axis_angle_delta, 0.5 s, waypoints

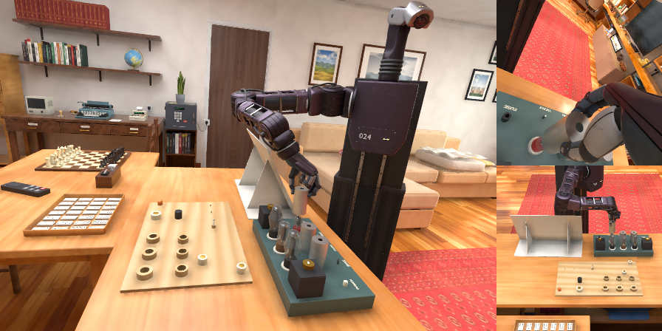R 362 -158 985, 0 1 -100, -31 95 1, 33, tips 13 14 104, 20 60 105, 5 59 105, -9 36 47, -18 35 43. Base. Camera 1074 27 1259, -85 -44 -28, -48 88 8

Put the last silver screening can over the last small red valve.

position: -0.1 0.3 -3.1; rotation: -0.36 0.68 0.64 1.9; gripper: 1.8; thumb: 0.1 1.9 -0.4; index: -0.1 -1.0 -0.2; middle: -0.1 -1.0 -0.3; ring: 0.0 0.0 0.0; little: 0.0 0.0 0.0
base: 0.0 0.0 0.0
